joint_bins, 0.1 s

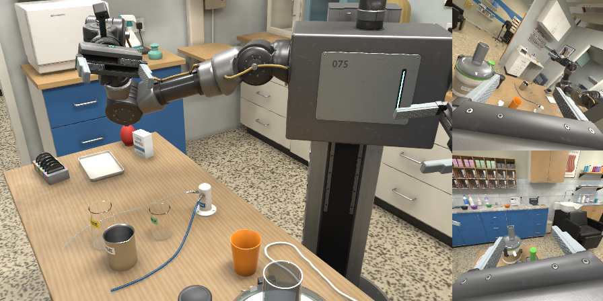R joints 5 68 54 123 -65 16 -98, 452 -456 456, 83 55 -9, 55 -80 22, 96. L joints 57 46 -40 141 -37 -9 -63, 420 49 364, 26 -96 -7, -88 -27 39, 110. Torso joints 666. Camera 1096 -141 665, -87 -17 -45, -19 98 -1

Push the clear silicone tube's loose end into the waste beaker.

125 143 118 136 126 107 154 192 128 128 128 128 128 128 128 255 128
